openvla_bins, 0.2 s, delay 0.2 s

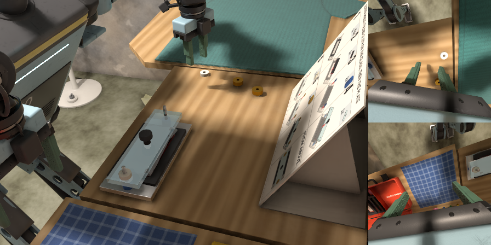R -234 102 638, 9 79 60, 42 -58 70, 110. L 34 -180 1145, 10 80 60, 68 -49 54, 44. Camera 635, -9 -79 -60

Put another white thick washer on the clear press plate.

128 128 128 128 128 128 255 132 139 148 128 128 128 102
